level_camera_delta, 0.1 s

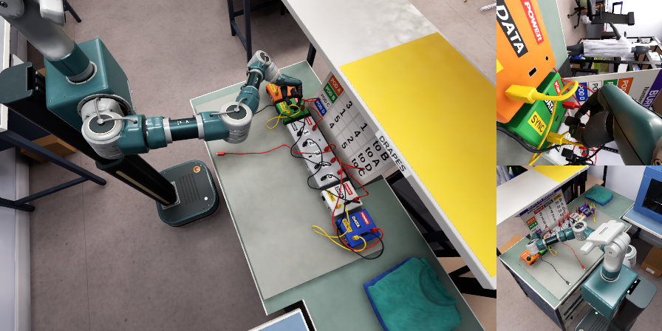R 154 809 601, 28 67 -69, 94 -3 35, 5, tips 16 33 124, 15 60 126, 6 45 64, -10 42 57, -22 42 52. Base. Camera 1723, -5 92 38, 100 5 0

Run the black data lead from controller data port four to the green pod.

R500505501494497502495t501508498i501492497m500500500r500501499l501500500 B500500500
